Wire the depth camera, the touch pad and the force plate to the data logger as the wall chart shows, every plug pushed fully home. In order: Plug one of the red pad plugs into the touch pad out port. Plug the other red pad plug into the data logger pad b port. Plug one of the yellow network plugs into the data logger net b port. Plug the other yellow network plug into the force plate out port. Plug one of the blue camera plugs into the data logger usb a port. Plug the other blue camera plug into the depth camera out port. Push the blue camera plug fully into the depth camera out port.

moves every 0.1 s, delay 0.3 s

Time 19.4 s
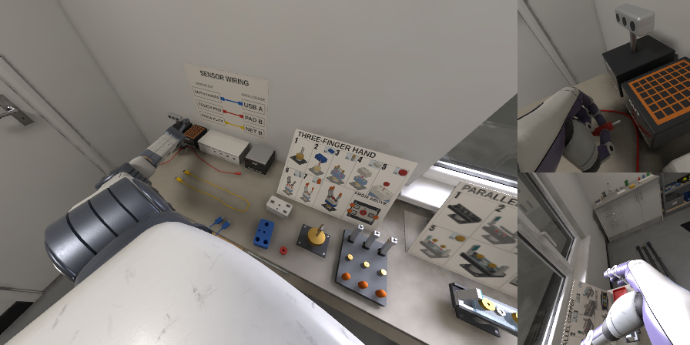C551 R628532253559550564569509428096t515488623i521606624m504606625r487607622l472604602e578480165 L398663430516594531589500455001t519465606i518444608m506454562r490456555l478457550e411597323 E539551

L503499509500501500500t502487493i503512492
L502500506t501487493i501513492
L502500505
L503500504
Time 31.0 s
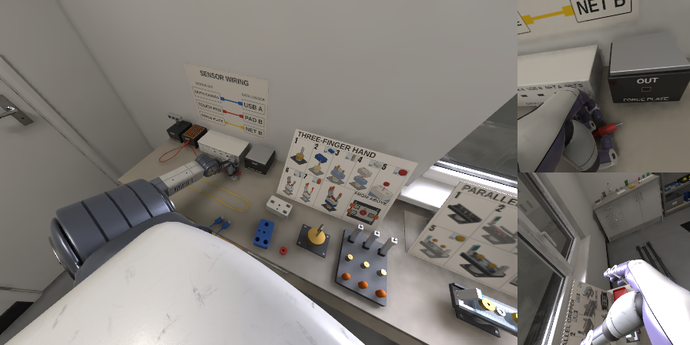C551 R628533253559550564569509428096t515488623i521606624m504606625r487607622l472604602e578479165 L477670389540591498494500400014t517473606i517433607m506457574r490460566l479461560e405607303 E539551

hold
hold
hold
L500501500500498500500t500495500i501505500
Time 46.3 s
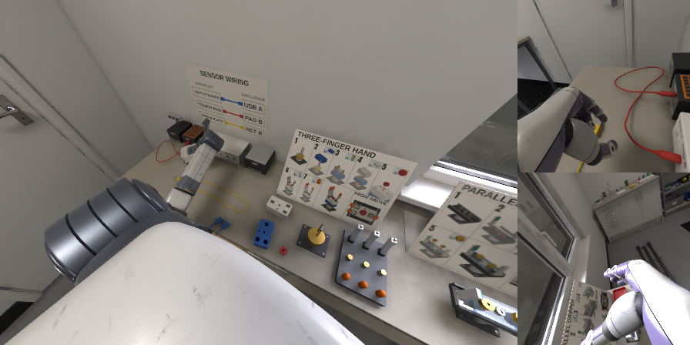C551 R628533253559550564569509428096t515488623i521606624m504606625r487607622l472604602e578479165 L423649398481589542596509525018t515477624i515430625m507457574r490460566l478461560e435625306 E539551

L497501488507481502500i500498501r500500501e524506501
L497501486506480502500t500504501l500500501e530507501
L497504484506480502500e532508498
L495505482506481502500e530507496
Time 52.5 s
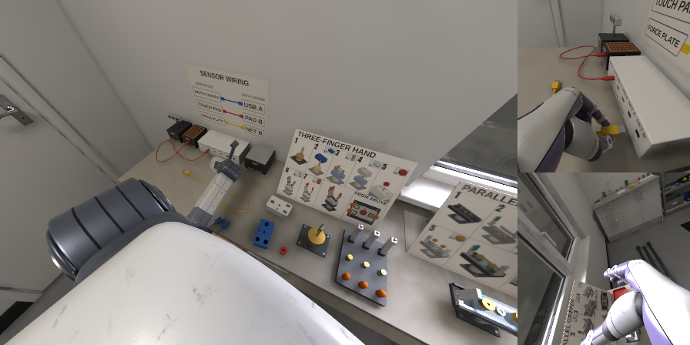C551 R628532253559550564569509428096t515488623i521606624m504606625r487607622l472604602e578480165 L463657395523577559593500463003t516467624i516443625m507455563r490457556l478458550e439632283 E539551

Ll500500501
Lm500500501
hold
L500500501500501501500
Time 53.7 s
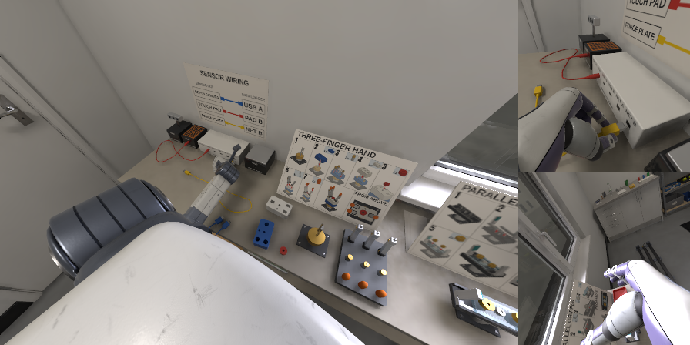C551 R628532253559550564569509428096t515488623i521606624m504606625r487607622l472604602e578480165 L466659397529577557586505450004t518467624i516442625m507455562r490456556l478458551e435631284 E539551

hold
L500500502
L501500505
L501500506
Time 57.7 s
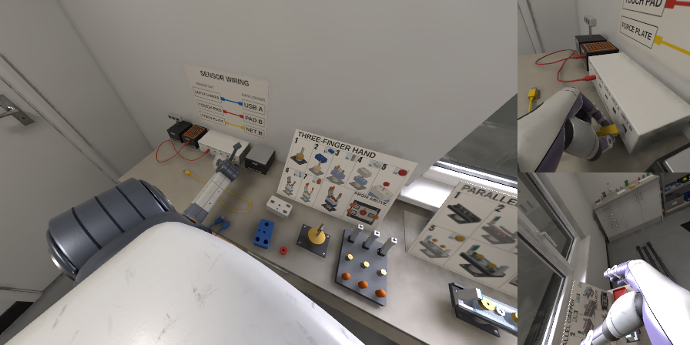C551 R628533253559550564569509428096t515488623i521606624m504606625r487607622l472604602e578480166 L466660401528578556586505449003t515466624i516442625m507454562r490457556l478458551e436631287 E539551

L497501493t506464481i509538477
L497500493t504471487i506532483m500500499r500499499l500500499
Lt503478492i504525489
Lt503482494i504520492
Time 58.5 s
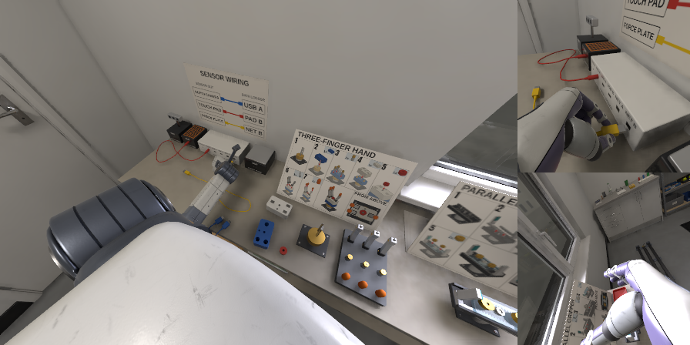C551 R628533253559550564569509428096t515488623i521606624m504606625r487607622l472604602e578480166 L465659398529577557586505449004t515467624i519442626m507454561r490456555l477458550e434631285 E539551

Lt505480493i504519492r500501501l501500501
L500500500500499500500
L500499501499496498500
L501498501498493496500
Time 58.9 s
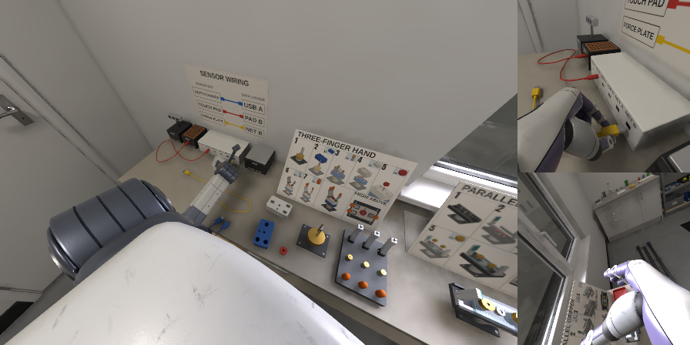C551 R628533253559550564569509428096t515488623i521606624m504606625r487607622l472604602e578480165 L465659398529577557586505449004t516468624i516443625m507455562r490456555l477458550e434631285 E539551

L502498501497491494500
L503499501498491495500
L502499502498494497500e509502506
L503499503
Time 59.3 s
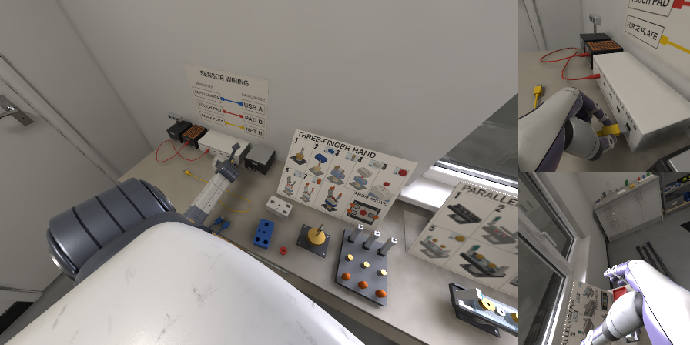C551 R628533253559550564569509428096t515488623i521606624m504606625r487607622l472604602e578480165 L466659399528577557589501454004t517468624i520443626m507454562r490457556l478458551e438632286 E539551

L502500504
L502500504
L502500504t505478492i500522490
L502500505t506474489i501526487
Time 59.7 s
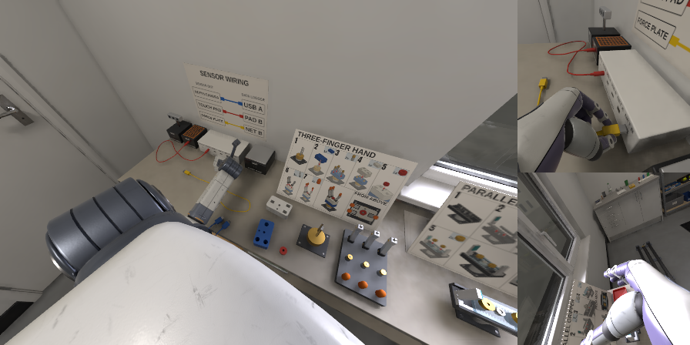C551 R628533253559550564569509428096t515488623i521606624m504606625r487607622l472604602e578480165 L466659399527577557592497461004t517468624i520443626m507454562r490457556l478458551e441632287 E539551

Lt507469486i503529484
Lt508466483i507532482
Lt508462480i508535479
L500499501t508459477i509538476
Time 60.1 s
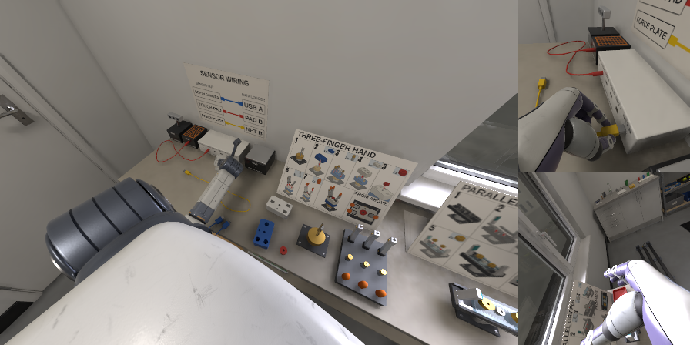C551 R628532253559550564569510428096t515488623i521606624m504606625r487607622l472604602e578480166 L467659400527578557592497461004t515467624i516443625m507454562r490457556l478458551e442632289 E539551

hold
L502499502500498500500
L505499505499494501500
L507499507498492501500
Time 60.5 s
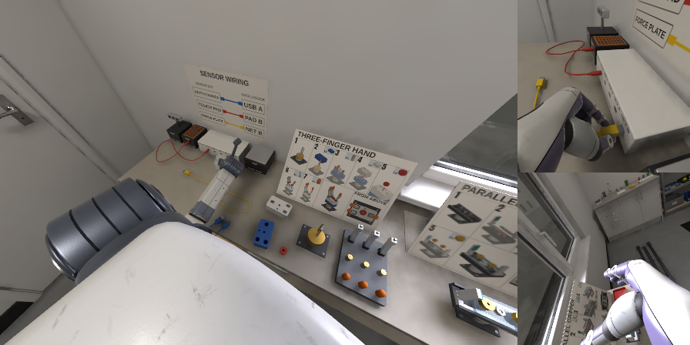C551 R628532253559550564569509428096t515488623i521606624m504606625r487607622l472604602e578480165 L467659401527578557592497460003t516467624i516443625m507454562r490457556l478458551e442632289 E539551

L507500509
L506501509499497500500
L505501509500498500500t510462479i510540475
L505501509
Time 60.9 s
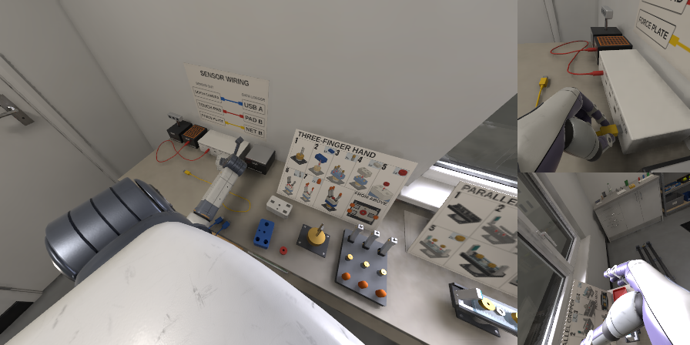C551 R628532253559550564569510428096t515488623i521606624m504606625r487607622l472604602e578480166 L468659402522579557594497467002t515466623i516442625m507454562r490457556l478458551e447633292 E539551

L505501508
hold
hold
L504501504
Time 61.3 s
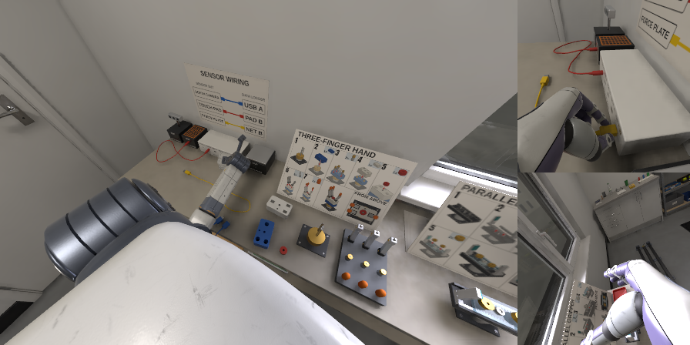C551 R628532253559550564569510428096t515488623i521606624m504606625r487607622l472604602e578480166 L469659404520580557595498469002t514465623i516441625m507454562r490457556l478458551e449632294 E539551

L503501502
L502500501
L500500499
L500500499
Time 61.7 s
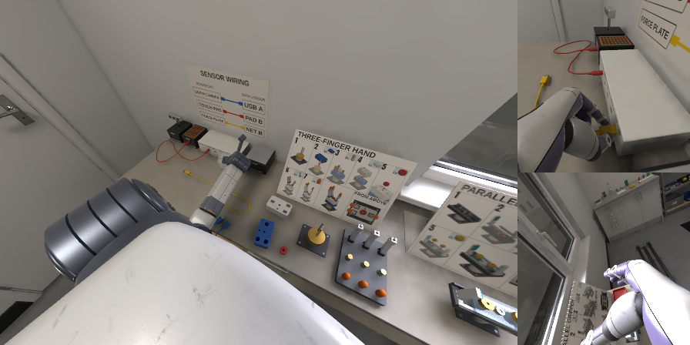C551 R628532253559550564569510428096t515488623i521606624m504606625r487607622l472604602e578480166 L469659404520580557595498470002t514464623i516441626m507454562r490457556l478458551e449632294 E539551

L500500499t508471487i507533483
Lt502489497i502512496
Lt499501500i500499500
Lt499502500i499496500
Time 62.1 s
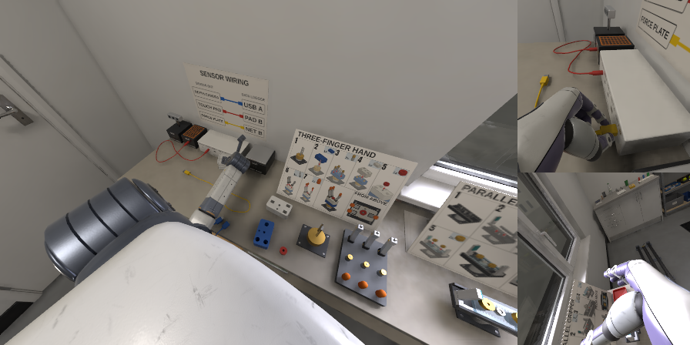C551 R628532253559550564569509428096t515488623i521606624m504606625r487607622l472604602e578480165 L469659403521579557595497469002t515465623i516441626m507454562r490457556l478458551e448633292 E539551

Lt500504500i499495500
Lt501508500i500492499m500502504r500502503l501502502
Lm500503505r500502506l500501503
Lt501504501i500497500m500501505r500501504l501502505
Lm500500506r500501503l500501503
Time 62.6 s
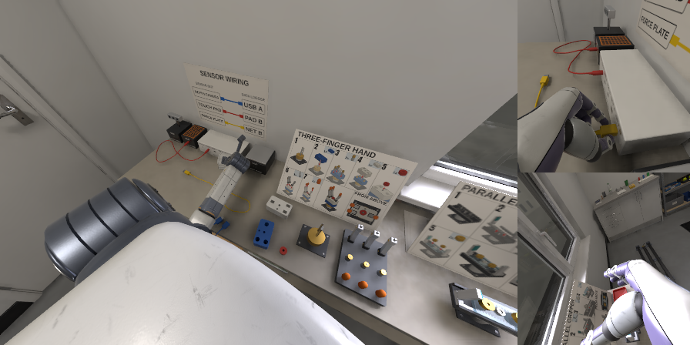C551 R628533253559550564569509428096t515488623i521606624m504606625r487607622l472604602e578480165 L469659403521579557595497469007t514468623i515437626m507454562r490457556l478458551e448633292 E539551

Lm499500506r500500502l501502503
Lm499500505l501501503
Lr500500502
Lm500499502r500500502l500500502
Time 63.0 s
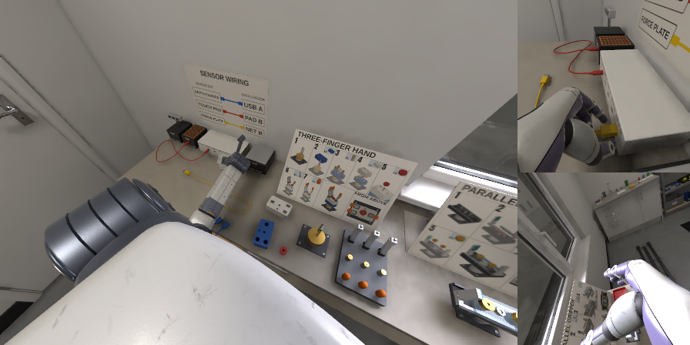C551 R628532253559550564569509428096t515488623i521606624m504606625r487607622l472604602e578480165 L469659403521579557595497469015t515474624i515431625m507457568r490459561l479460555e448633292 E539551

Lr500500502
L499494498m500500501r500500502l500500501e496499500
L497482493500499500500e494499498
L491471483501496500500e493500492
L485465471501492500500e495503484
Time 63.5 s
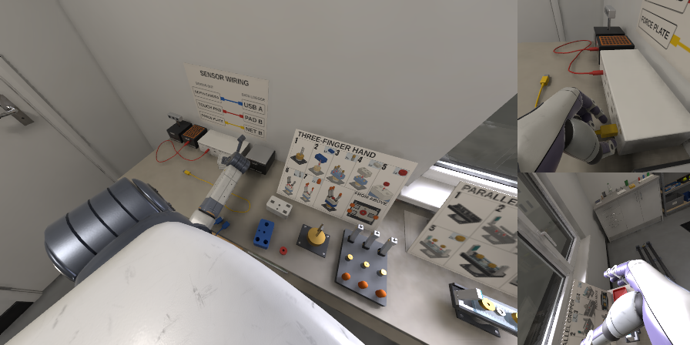C551 R628533253559550564569509428096t515488623i521606624m504606625r487607622l472604602e578479165 L469659403521579557595497469015t515474624i515432626m506456574r490459565l479461559e448633292 E539551

L480472469500488500500e500504484
L480484479500484500500e508503493
L481495491500480501500t500501500e515502503
L482501499500478501500e515500511
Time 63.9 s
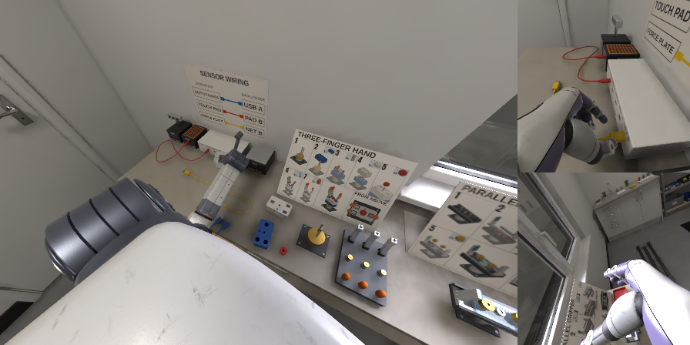C551 R628533253559550564569509428096t515488623i521606624m504606625r487607622l472604602e578480165 L465648395517579559597497475015t515474624i515432626m506457574r490459565l479461559e446633287 E539551

L483503501500478501500e512498515
L482502501501479501500
L482501501501480501500
L482502501500479501500
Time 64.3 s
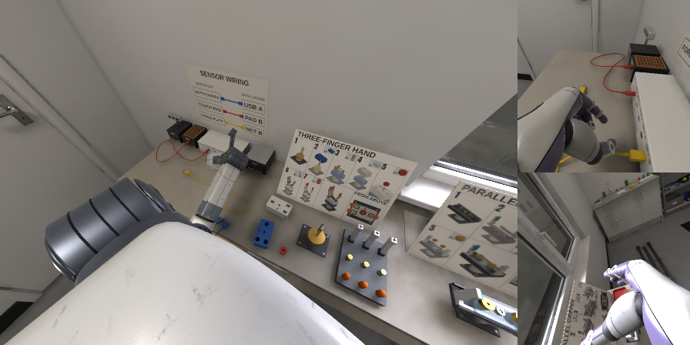C551 R628532253559550564569509428096t515488623i521606624m504606625r487607622l472604602e578480165 L458646391504579561600498497015t515475624i515432626m506457574r490459566l479461559e450634289 E539551

L483502502500479501500
L483503502500479501500
L483502501501479501500
L483502501500479501500
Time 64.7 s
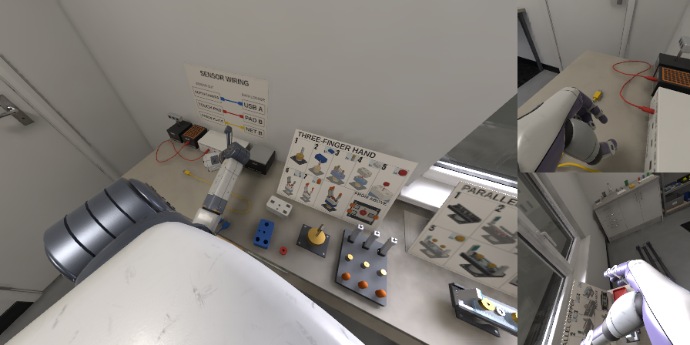C551 R628533253559550564569509428096t515488623i521606624m504606625r487607622l472604602e578480166 L450647392484578560596499527016t515475625i515432626m506457574r490459566l479461559e457633296 E539551

L483502501500479501500e509492522
L482502502500479500500
L479504501501480501500
L476507500501480501500e510491519
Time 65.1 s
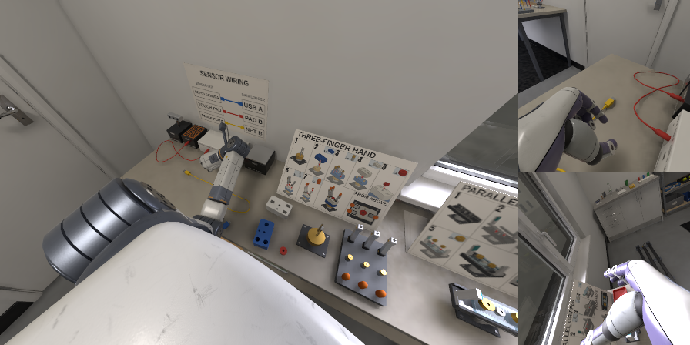C551 R628533253559550564569509428096t515488623i521606624m504606625r487607622l472604602e578480165 L443647392469578555587500550016t515475625i515432626m506457574r490459566l479461559e461631301 E539551

L473511496500481501500e511492515
L473513494500483500500e512494512
L475513493500486500500e506496508
L479511494501489500500e504497507
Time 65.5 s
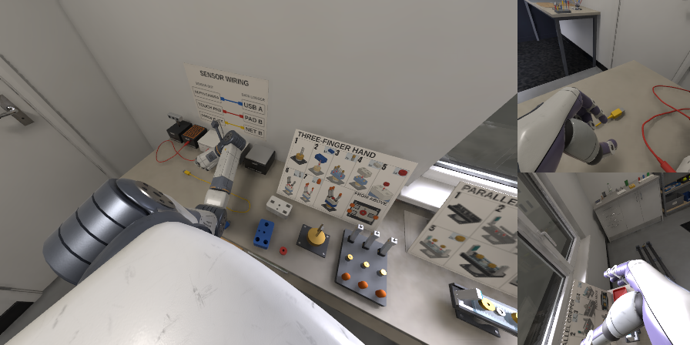C551 R628533253559550564569509428096t515488623i521606624m504606625r487607622l472604602e578479165 L433650392453577544568500573016t515475625i515432626m506457574r490459566l479461559e465627310 E539551

L486507496500493500500e503497505
L493504498
hold
hold
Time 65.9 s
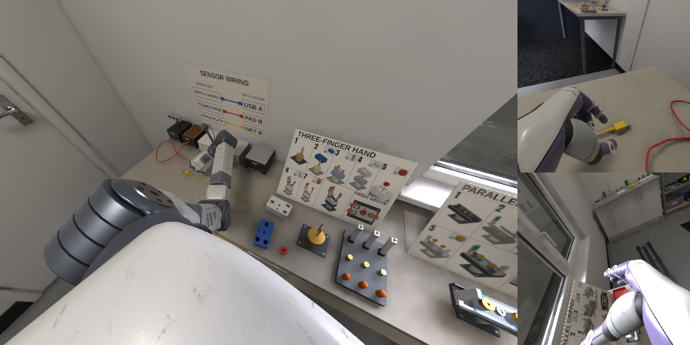C551 R628533253559550564569509428096t515488623i521606624m504606625r487607622l472604602e578480165 L424654389446577535554499584016t515475625i515432626m506457574r490459566l479461559e467625313 E539551

L494505501500499501500
L488511501
L481517502500498500500e500497504
L479521502e501497505
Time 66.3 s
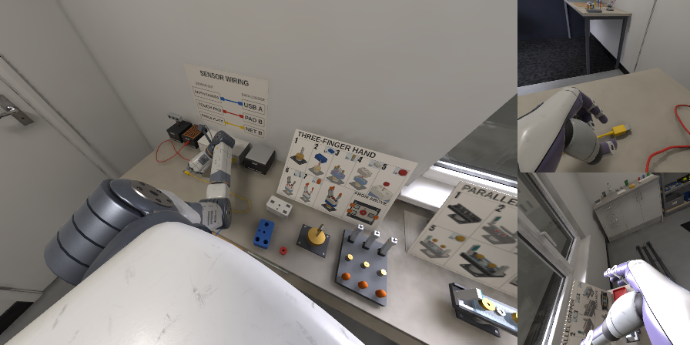C551 R628533253559550564569510428096t515488623i521606624m504606625r487607622l472604602e578480165 L423655389445577534552500585016t515475625i515432626m506457574r490459566l479461559e467625314 E539551

L483522502501498500500
L488520501
L494515501
L497510500
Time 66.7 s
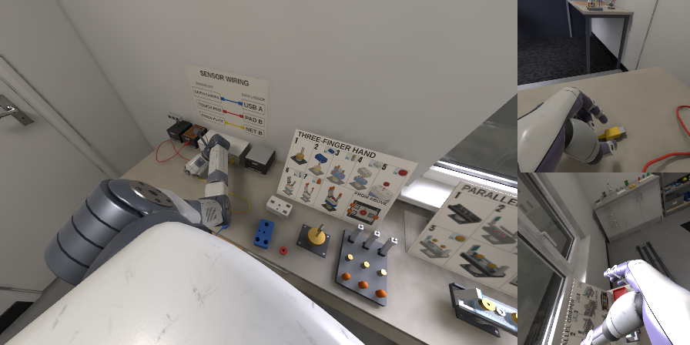C551 R628533253559550564569509428096t515488623i521606624m504606625r487607622l472604602e578480165 L415663390444577532550500586016t515475625i515432626m506457574r490459566l479461559e467624315 E539551

L499506500
hold
hold
hold
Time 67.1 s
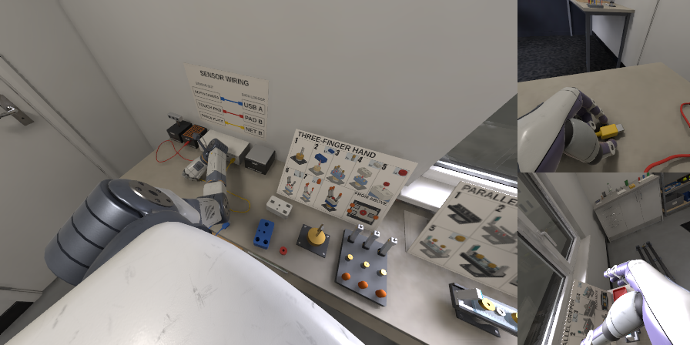C551 R628533253559550564569509428096t515488623i521606624m504606625r487607622l472604602e578480165 L414667390444576533550500587016t515475625i515432626m506457574r490459566l479461559e466624316 E539551

L500500500499501500500t500494500i500506500
L500500500499502500500
L500500500500502500500i500506500
Lt500495500i501506500
Lt500495500i501506500
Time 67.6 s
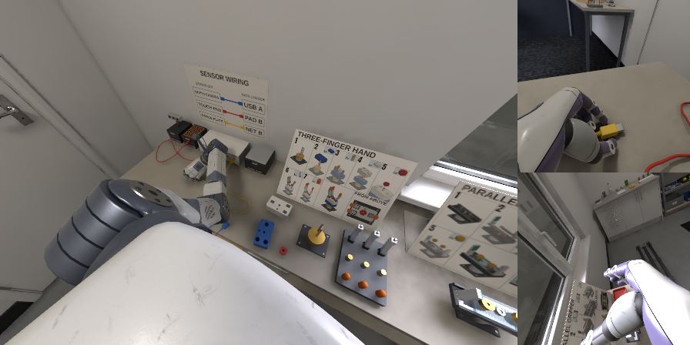C551 R628533253559550564569509428096t515488623i521606624m504606625r487607622l472604602e578480165 L414667390444576533551500586010t515471625i515436626m506457574r490459566l479461559e465624316 E539551

Li501506500
L500500500t500492497i501509497
L500499500t502476490i504525488m500500497r500500498l500499498
L500497500t505462480i508537478r500500497l501500497
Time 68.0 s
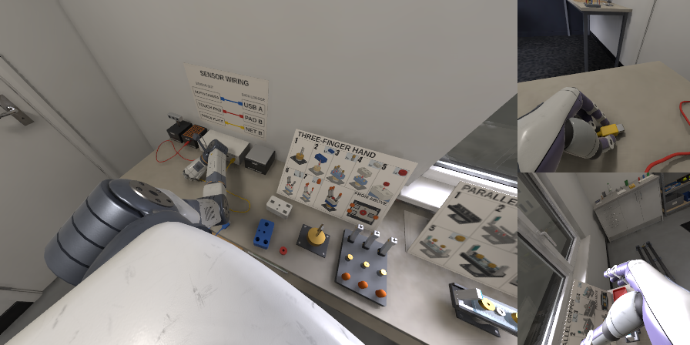C551 R628533253559550564569509428096t515488623i521606624m504606625r487607622l472604602e578480165 L414667390445576534552500586005t516468625i516440627m506457574r490459566l479461559e465624315 E539551

L501492500t506458477i508539475m500500497l501500497
L504483499500502500500i508539475m500500497r500500497l501500497
L510473498500505500500m500500497r500500497
L525468497500506500500m500500497l500500498
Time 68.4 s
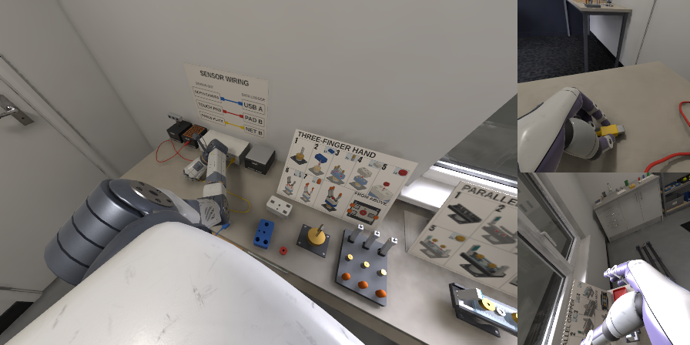C551 R628533253559550564569509428096t515488623i521606624m504606625r487607622l472604602e578479165 L414666390445576534552500586002t515466624i516442625m506457572r490459563l479461557e465624315 E539551

L540470496500507500500m500500497r499500497l500500498
L549480495500512500500
L550490495500517500500m500500497r500499497l500499498
L548496494500520501500
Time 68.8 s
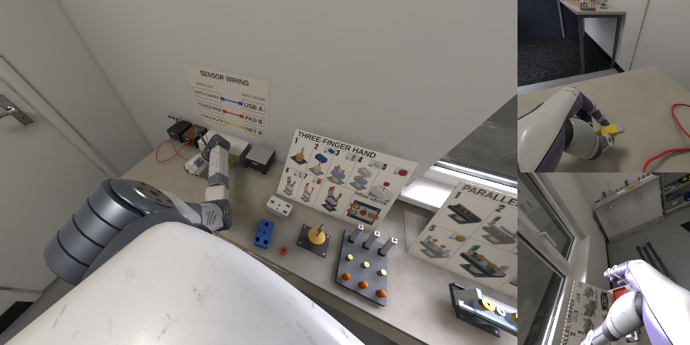C551 R628532253559550564569509428096t515488623i521606624m504606625r487607622l472604602e578479165 L420657389447576537557500582001t515465624i516442625m506456568r491459560l479461554e468626312 E539551

L547497495500521501500m500500497r500499498
L546498494500521500500r499499499l500499499e507509470
L547498495500521500500e503507472
L546497495500521500500t507460478m500499499r500499499l500499499e494507477
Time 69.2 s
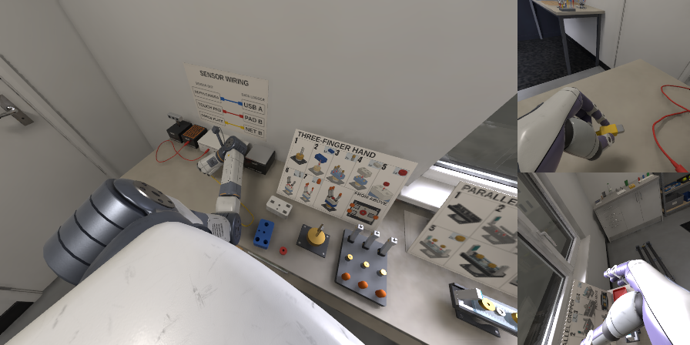C551 R628533253559550563569509428096t515488623i521606624m504606625r487607622l472604602e578479165 L441652387458576549576500565001t515465624i516441625m506456565r490459557l479460552e476630300 E539551

L547497495500521500500e491506480
L546498495500522500500e489506483
L545498496500521500500e486505487
L539500496500521500500e484504489
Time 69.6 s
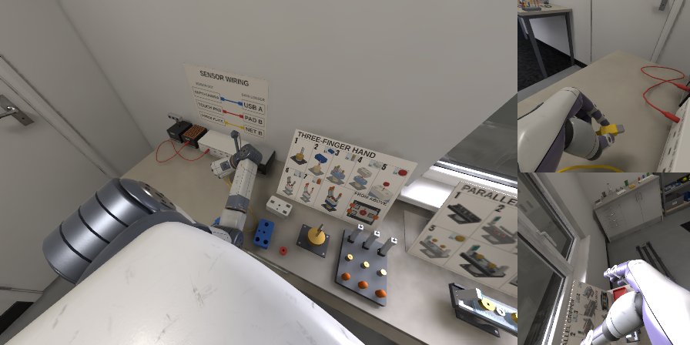C551 R628533253559550564569509428096t515488623i521606624m504606625r487607622l472604602e578479165 L457651386471576558589500545002t515465624i516441625m506456563r490458556l478459551e477632292 E539551

L532503497500521500500e483504488
L524507498499522500500e477504489
L520509498499522500500e468503493
L517509499500521500500e462501498
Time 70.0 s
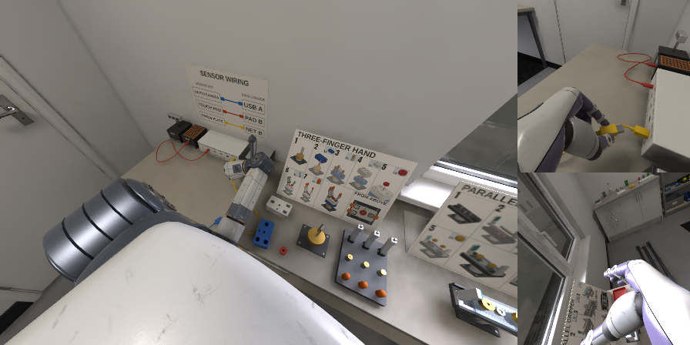C551 R628533253559550564569509428096t515488623i521606624m504606625r487607622l472604602e578480165 L474651384487576564598500519002t515465624i516441625m506455563r490458556l478459551e472634287 E539551

L516510499500521499500e460499501
L517510499500521499500e460497504
L517510498499521500500e466496502
L515509498499519500500e475497500
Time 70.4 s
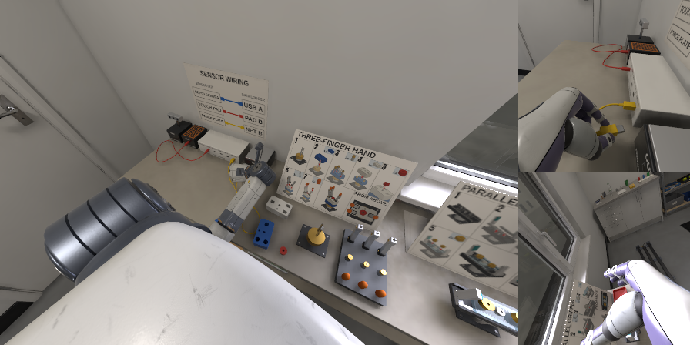C551 R628533253559550564569509428096t515488623i521606624m504606625r487607622l472604602e578480165 L484654384507577564599501488002t515465624i516441625m506455563r490458556l478459551e458635284 E539551

L513507499499516500500
L511505500500513500500
L508503500500509500500
L503502500500505500500
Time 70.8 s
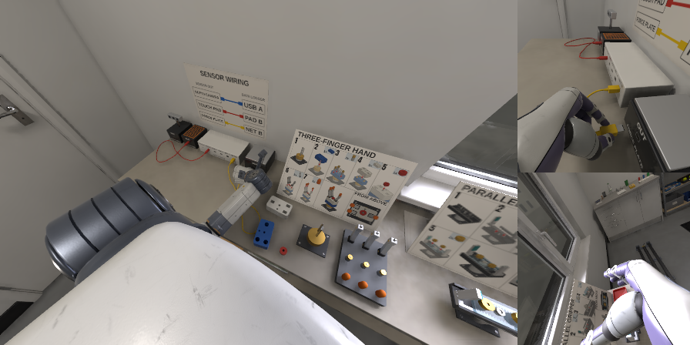C551 R628533253559550564569509428096t515488623i521606624m504606625r487607622l472604602e578480165 L490658383523577559593500463002t515465624i516441625m506455563r490458556l478459551e447634285 E539551

L501501500
L500500500500501499500
hold
hold
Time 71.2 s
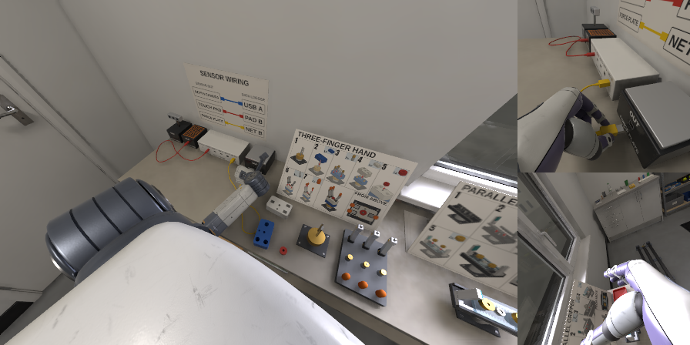C551 R628532253559550564569509428096t515488623i521606624m504606625r487607622l472604602e578480165 L492659383528577557590501456002t515465624i516441625m506455563r490458556l478459551e445633285 E539551

hold
L501500503500498500500
L502500506499497499500
L503500508499496498500
L503499508499496498500
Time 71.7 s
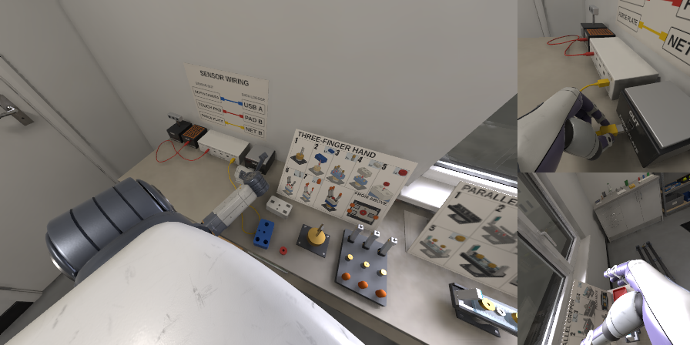C551 R628532253559550564569509428096t515488623i521606624m504606625r487607622l472604602e578480165 L492659383529577557589500455002t515465624i516441625m506455563r490458556l478459551e444633285 E539551

L503499507
L502500506
L502501504
L502500503
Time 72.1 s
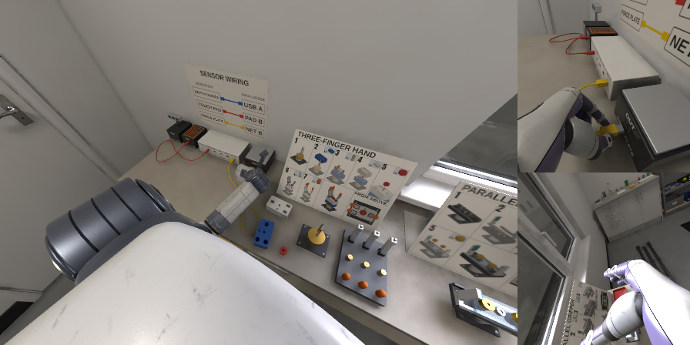C551 R628533253559550564569509428096t515488623i521606624m504606625r487607622l472604602e578480165 L493659386527577558592497460002t515465624i516441625m506455563r490458556l478459551e449634287 E539551

L502500503
L501500503
L501500503
Lt509460478
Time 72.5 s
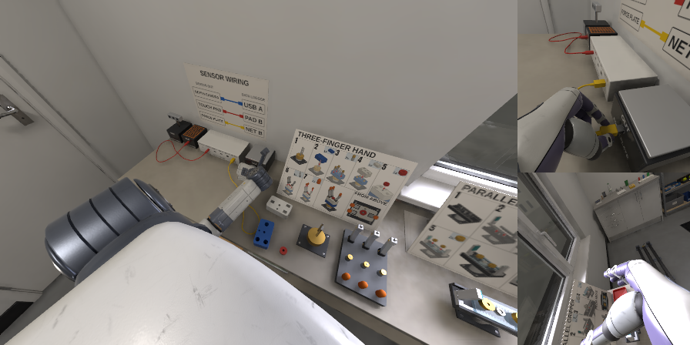C551 R628533253559550564569509428096t515488623i521606624m504606625r487607622l472604602e578480165 L494659387527577557592497460002t515465624i516441625m506455563r490458556l478459551e450634288 E539551

hold
hold
L504501503501495500500e508500505
L507501505501491499500e512499512
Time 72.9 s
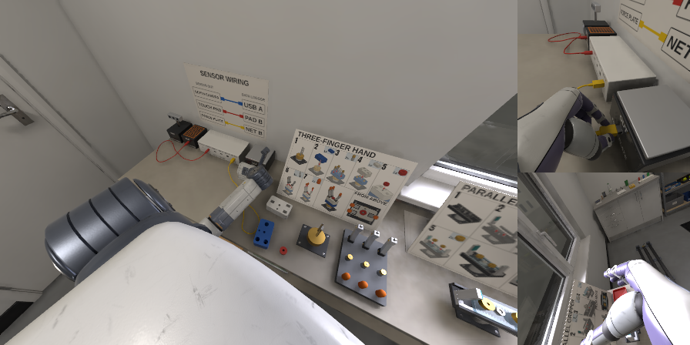C551 R628532253559550564569509428096t515488623i521606624m504606625r487607622l472604602e578480166 L494659388527577557592497460002t514465624i516441625m506455563r490458556l478459551e450634289 E539551

L508501507501491499500e511497516
L506500509e506497515
L505501510500498500500e505497512
L505501510500499500500e505498509
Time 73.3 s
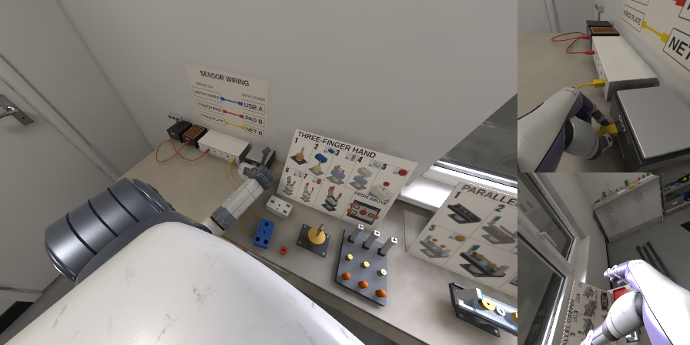C551 R628532253559550564569510428096t515488623i521606624m504606625r487607622l472604602e578480166 L496659389523577560594497467002t515465624i516441625m506455563r490458556l478459551e453633292 E539551

L505501508
Lt511462479i510542474
L504502507
hold
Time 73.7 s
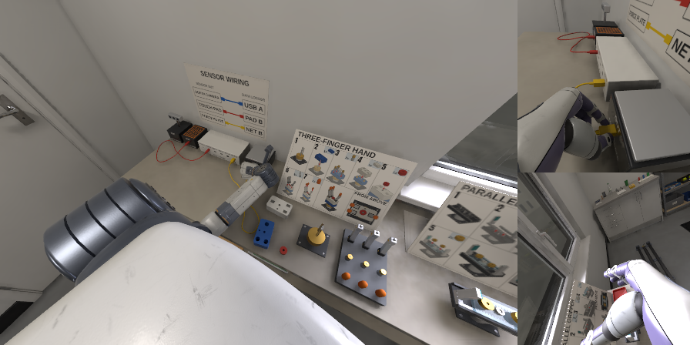C551 R628533253559550564569510428096t515488623i521606624m504606625r487607622l472604602e578480166 L497659390521577560595497470001t513463623i515440626m506455563r490458556l478459551e454633295 E539551

hold
L502501503t508463479
L500500500
L499500499
Lt506471486i507534483
